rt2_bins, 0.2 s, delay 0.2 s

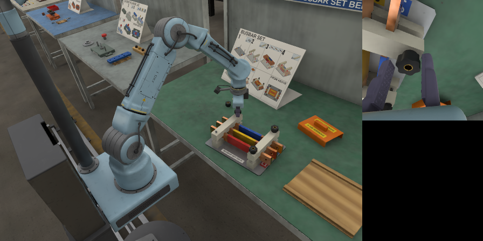R 587 -44 106, 0 0 -100, 74 67 0, 40. Camera -119 -666 824, 42 65 -63, 78 -62 -12

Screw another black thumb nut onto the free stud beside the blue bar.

0 122 129 128 128 128 217 114
